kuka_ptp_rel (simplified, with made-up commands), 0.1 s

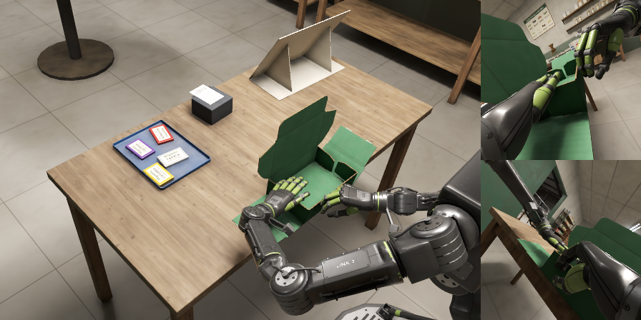R joints 9 21 -61 124 -31 -45 47, 370 73 855, 54 36 -76, 62 44 65, 15, tips 15 32 125, 23 62 125, 7 62 126, -10 40 66, -21 39 60. L joints 49 47 -71 79 140 -50 -81, 465 121 812, -8 -53 -85, -26 83 -49, 29, tips 55 -104 74, 27 -144 97, 4 -153 102, -17 -144 97, -40 -121 86. Torso joints 401. Base. Camera -56 936 1921, 50 -53 -69, -70 -71 5

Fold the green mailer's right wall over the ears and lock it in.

R: GRIP(15.4)
L: PTP_REL {A1 -0.28, A2 -0.16, A3 0.18, A4 0.29, A5 -0.26, A6 0.65, A7 -0.57}
L: GRIP(29.3)
